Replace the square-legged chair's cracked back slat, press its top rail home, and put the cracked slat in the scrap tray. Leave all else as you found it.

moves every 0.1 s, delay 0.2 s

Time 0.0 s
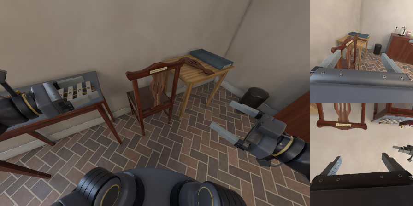C546 R555568305437508577424512436110e559557190 L444554324568511573573500432110e411566206

hold
B502498501
B506492503
L501500501 B511484506
B517476510
B523469513
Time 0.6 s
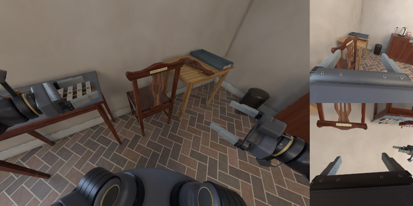C546 R555567305437508577424512436110e559557189 L444554324568511573573500432110e410566206

B527463515
B531458517
R501500501 B535454519
B538450521
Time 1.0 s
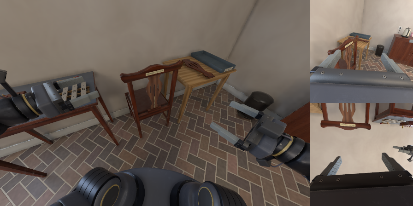C546 R555568305437508577424512436110e557557188 L444554324568511573573500432110e408566205

B538448521
B539447522
B540447522
B541446522
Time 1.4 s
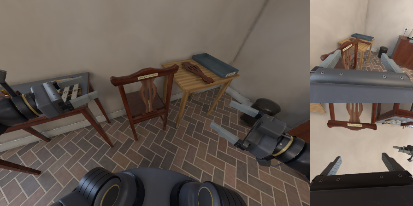C546 R555568305437508577424512436110e559557190 L444554324568511573573500432110e411566206

B537450520
B534454519
B532456519
B529461516
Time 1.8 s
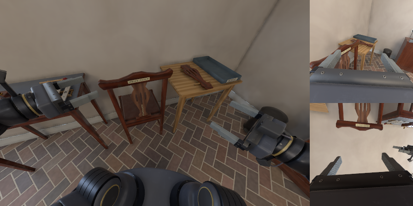C546 R555568305436508577424512436110e556557187 L444554324568511573573500432110e408566205

B524468513
B518476510
B512483507
B507490504
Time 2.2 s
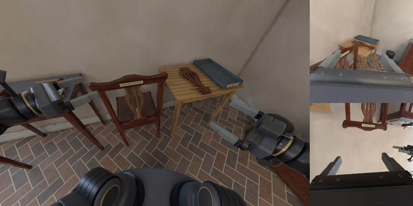C546 R555568305436508577424512436110e559557189 L444554324568511573573500432110e410566205

hold
L499500500
hold
hold
